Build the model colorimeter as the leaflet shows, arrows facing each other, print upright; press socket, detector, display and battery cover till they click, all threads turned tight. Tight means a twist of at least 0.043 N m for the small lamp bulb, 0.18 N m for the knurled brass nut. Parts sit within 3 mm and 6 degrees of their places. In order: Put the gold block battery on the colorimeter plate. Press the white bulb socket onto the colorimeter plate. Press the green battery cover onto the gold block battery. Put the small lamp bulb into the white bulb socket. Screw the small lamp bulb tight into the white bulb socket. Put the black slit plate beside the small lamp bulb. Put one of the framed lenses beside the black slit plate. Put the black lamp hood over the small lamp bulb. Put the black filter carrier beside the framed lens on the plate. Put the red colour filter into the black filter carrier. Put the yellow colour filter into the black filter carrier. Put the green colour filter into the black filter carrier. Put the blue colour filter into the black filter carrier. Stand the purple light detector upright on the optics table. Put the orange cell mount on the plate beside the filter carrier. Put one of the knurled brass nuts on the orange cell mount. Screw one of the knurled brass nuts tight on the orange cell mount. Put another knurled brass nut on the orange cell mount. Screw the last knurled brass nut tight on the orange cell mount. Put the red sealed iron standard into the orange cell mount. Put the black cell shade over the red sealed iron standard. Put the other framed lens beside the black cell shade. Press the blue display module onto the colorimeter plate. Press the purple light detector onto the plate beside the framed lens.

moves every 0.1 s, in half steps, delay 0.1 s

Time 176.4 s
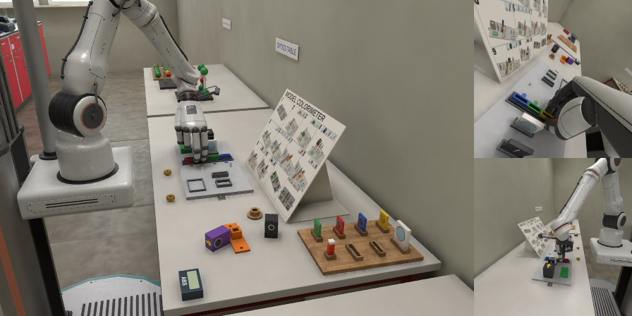C523 R465638575500600496520496402011t521549677i534581678m509581678r485561580l469560572e414502548

Rt500499500i500502500m500502500
Rt500498500i500502500m500502500
Rt500496500i500504500m500504500
Rt500496500i500505500m500506500r500499502l501498505
Rt500498500i500504500r501497509l500498504
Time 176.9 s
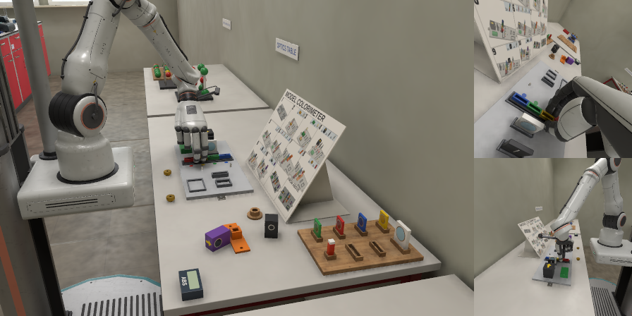C523 R465638575500600496520496402021t521544677i534586678m508587678r485560580l469559573e414502548

Ri500503500r500498506l501497508
Rl500500505
R498494498m501500500r500500503l500501504
R498488498l501500502
R500480498r500500503l501500502
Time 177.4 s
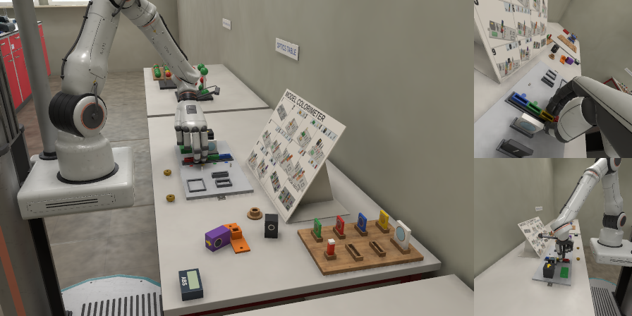C523 R465637575500600496520496402025t521543677i534589678m509589678r486558589l469557581e413501548

R500472498r500500503l501499502
R500470498r500500503
R500472498r500500503
R500484498r500499502l501499501
hold
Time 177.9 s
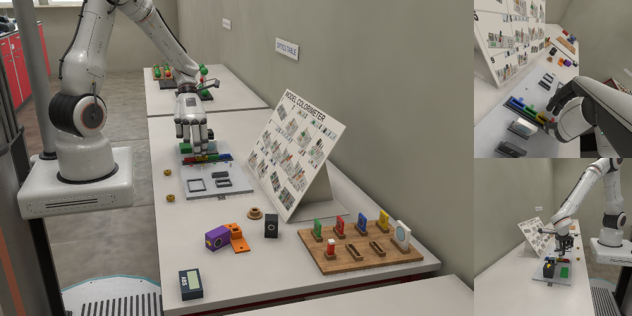C523 R465631575500600496520496402025t521543677i534589678m509589678r486558593l469556583e412499544

hold
R500470494t501501500m500499500
R502440488500498500500i500499500
R506418472500492500500
R512412454500486500500t500501500
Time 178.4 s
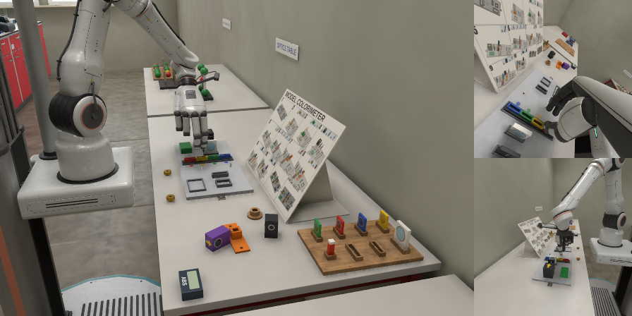C523 R465620573500600496523496403023t521544677i534588678m509588678r486557594l470556584e407496537

R518414436500482500500
R522424422498480500500
R529434412498476500500
R533444408498474500500
R539452404498472500500
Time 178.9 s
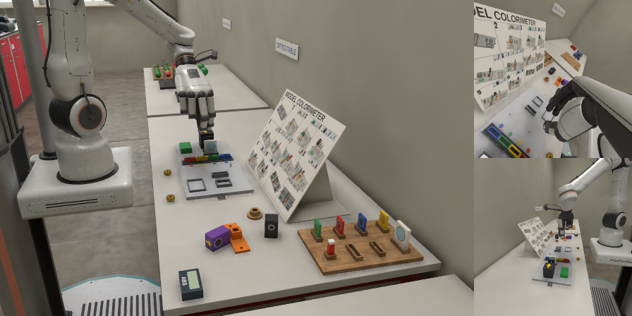C523 R471602555500600498540498408022t521545677i534588678m509588678r486557594l470556584e396491518

R543458402498470498500
R545464402498468498500
R549468402498468498500
R553474402498470498500
R557480402498468498500
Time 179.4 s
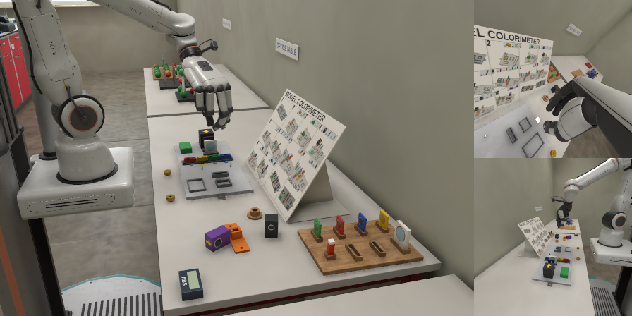C523 R485592527500600499567500426022t521545677i534588678m509588678r486557594l470556584e374492503

R561486404498468496500
R565488410498468496500
R569492412498468496500
R569496414498468496500
R567500420498470496500
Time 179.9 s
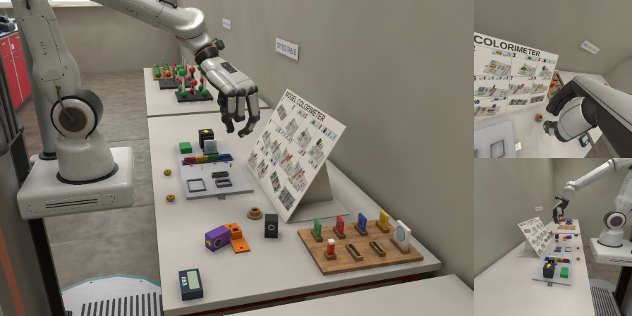C523 R502589504499600500586501450022t521545677i534588678m509588678r486557594l470556584e374492510

R566502426498472496500
R562504434498476496500
R558506440498478496500
R556510444498478496500
R558512446498478496500
